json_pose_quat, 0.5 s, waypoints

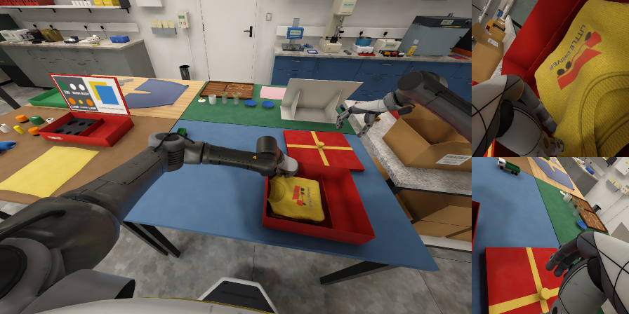R 747 -385 223, 0 0 -100, 62 79 0, 64, tips 12 11 134, 25 91 135, 6 91 135, -12 92 131. L 621 -149 26, 30 -1 -96, 4 100 0, 5, tips 16 -33 135, 17 -61 137, 6 -47 80, -11 -43 72. Base. Head 9 46. Camera 136 10 626, 69 10 -72, 15 -99 0
{"right": {"position": [0.747, -0.385, 0.223], "rotation": [0.000, 0.327, 0.945, 0.000], "gripper": 0.064, "thumb": [0.012, 0.011, 0.134], "index": [0.025, 0.091, 0.135], "middle": [0.006, 0.091, 0.135], "ring": [-0.012, 0.092, 0.131]}, "left": {"position": [0.621, -0.149, 0.026], "rotation": [0.150, 0.018, 0.989, -0.002], "gripper": 0.005, "thumb": [0.016, -0.033, 0.135], "index": [0.017, -0.061, 0.137], "middle": [0.006, -0.047, 0.080], "ring": [-0.011, -0.043, 0.072]}, "base": [0.000, 0.000, 0.000], "head": [0.149, 0.799]}

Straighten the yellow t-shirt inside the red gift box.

{"right": {"position": [0.748, -0.385, 0.223], "thumb": [0.012, 0.010, 0.134], "middle": [0.006, 0.090, 0.135]}, "left": {"position": [0.620, -0.152, 0.024], "rotation": [0.149, 0.018, 0.989, -0.004], "gripper": 0.000, "thumb": [0.019, -0.060, 0.126], "index": [0.022, -0.033, 0.126], "middle": [0.007, -0.047, 0.077], "ring": [-0.011, -0.043, 0.069]}, "head": [0.148, 0.799]}
